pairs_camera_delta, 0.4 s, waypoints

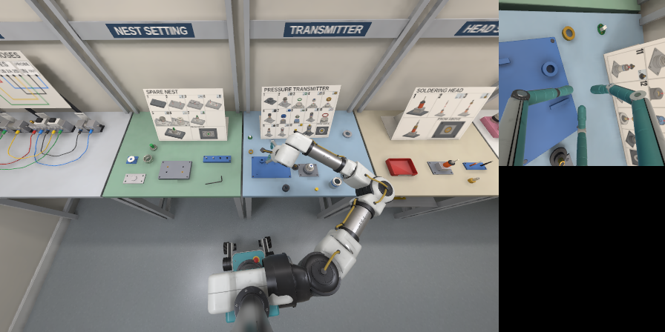R 132 -75 985, -5 -13 99, 69 -72 -6, 35, tips 0 -24 199, 21 12 200, -21 12 199. Base. Camera 1777, -1 -45 -89

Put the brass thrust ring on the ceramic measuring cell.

position x=-106 y=-21 z=+43 rotation rx=-32.1 ry=+2.3 rz=-1.6 grip=-1 thumb thumb_x=+0 thumb_y=+1 thumb_z=+0 index index_x=+0 index_y=+0 index_z=+0 middle middle_x=+0 middle_y=+0 middle_z=+0 | base forward=+0 left=+0 turn_left=+0.0
